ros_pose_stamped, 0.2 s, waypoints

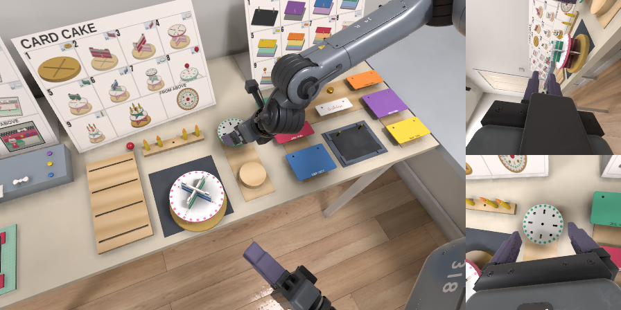R 467 -269 57, 53 -10 -84, -19 -98 0, 94. L 243 -28 121, 100 -6 -1, -1 1 -100, 20. Base. Camera 231 82 646, 30 -41 -86, -75 -65 5
right_pose: {position: {x: 0.4671, y: -0.2688, z: 0.0573}, orientation: {x: 0.956, y: -0.089, z: 0.278, w: 0.028}}
right_gripper: {position: 0.0937}
left_pose: {position: {x: 0.2426, y: -0.0276, z: 0.1210}, orientation: {x: -0.486, y: 0.517, z: -0.510, w: 0.486}}
left_gripper: {position: 0.0205}
base: {forward: 0.0000, left: 0.0000, turn_left: 0.000}

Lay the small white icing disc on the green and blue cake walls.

right_pose: {position: {x: 0.4672, y: -0.2691, z: 0.0553}, orientation: {x: 0.956, y: -0.089, z: 0.279, w: 0.028}}
left_pose: {position: {x: 0.2428, y: -0.0268, z: 0.1209}, orientation: {x: -0.482, y: 0.514, z: -0.517, w: 0.485}}
